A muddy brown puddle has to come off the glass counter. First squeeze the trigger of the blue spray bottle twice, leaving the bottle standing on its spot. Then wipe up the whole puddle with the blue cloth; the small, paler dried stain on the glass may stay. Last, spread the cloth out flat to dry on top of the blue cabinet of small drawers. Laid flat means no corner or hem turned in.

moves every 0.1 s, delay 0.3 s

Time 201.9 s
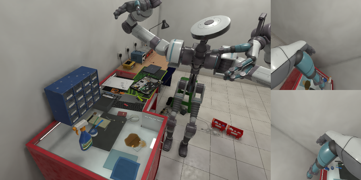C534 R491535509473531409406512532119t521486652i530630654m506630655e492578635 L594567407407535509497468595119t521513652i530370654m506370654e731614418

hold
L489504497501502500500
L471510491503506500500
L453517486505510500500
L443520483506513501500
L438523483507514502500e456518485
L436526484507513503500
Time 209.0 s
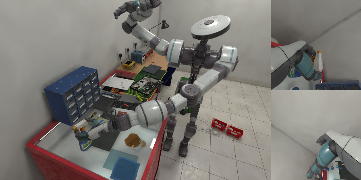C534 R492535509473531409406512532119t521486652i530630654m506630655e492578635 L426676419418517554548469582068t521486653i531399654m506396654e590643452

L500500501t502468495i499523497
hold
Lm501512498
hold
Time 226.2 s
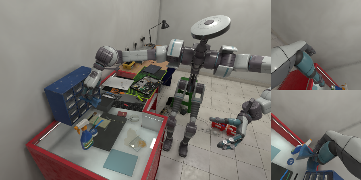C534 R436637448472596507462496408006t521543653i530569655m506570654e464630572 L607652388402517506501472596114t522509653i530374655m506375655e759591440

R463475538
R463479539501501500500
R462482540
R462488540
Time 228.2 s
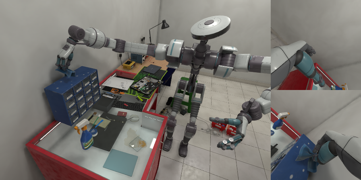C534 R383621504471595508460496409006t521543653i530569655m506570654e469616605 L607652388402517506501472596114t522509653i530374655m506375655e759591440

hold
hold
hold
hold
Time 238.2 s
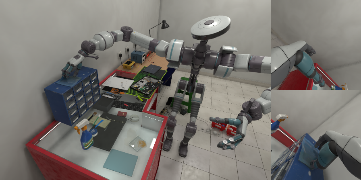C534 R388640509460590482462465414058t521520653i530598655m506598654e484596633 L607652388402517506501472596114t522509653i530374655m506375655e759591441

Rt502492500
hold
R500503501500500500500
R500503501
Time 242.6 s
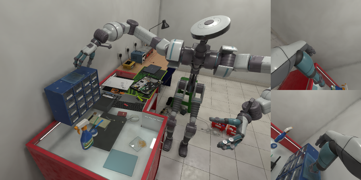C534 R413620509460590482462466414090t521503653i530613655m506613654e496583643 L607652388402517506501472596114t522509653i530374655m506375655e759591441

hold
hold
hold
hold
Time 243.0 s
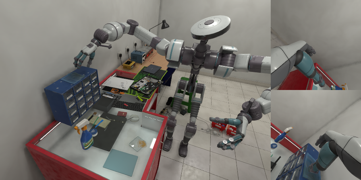C534 R413620509460590482462466414090t521503653i530613655m506613654e496583643 L607652388402517506501472596114t522509653i530374655m506375655e759591440

hold
hold
hold
hold
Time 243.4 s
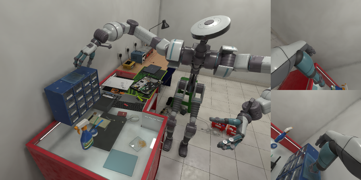C534 R413620509460590482462466414090t521503653i530613655m506613654e496583643 L607652388402517506501472596114t522509653i530374655m506375655e759591440

hold
hold
hold
hold
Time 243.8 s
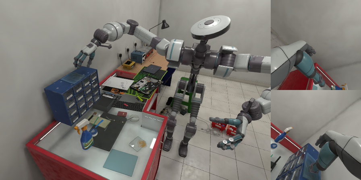C534 R413620509460590482462466414090t521503653i530613655m506613654e496583643 L607652388402517506501472596114t522509653i530374655m506375655e759591440

hold
hold
hold
hold
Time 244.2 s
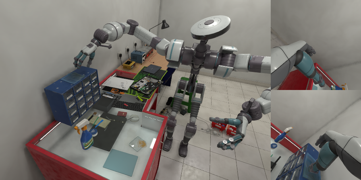C534 R413620509460590482462466414090t521503653i530613655m506613654e496583643 L607652388402517506501472596114t522509653i530374655m506375655e759591440

done
